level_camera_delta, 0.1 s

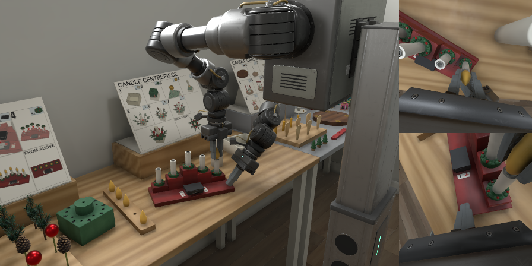R 101 620 1105, -58 78 -21, -33 0 94, 0. L 55 533 1162, 0 100 0, 80 0 60, 21. Base. Camera 1432, -1 36 93, 100 2 0

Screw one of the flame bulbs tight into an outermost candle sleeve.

R500504500500500499501 L500501500500565500479
